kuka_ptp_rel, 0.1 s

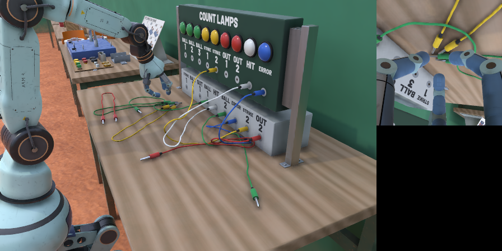R joints -18 -10 112 -3 40 -100, 465 134 91, 40 15 -90, -46 88 -5, 31, tips 0 -24 147, 20 12 146, -21 12 146. Torso joints 18. Base. Camera 113 -923 473, 35 83 -43, 91 -41 -3

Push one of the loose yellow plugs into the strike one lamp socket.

PTP_REL {A1 0.37, A2 1.24, A3 0.06, A4 1.88, A5 -1.01, A6 -3.56}
GRIP(31.1)
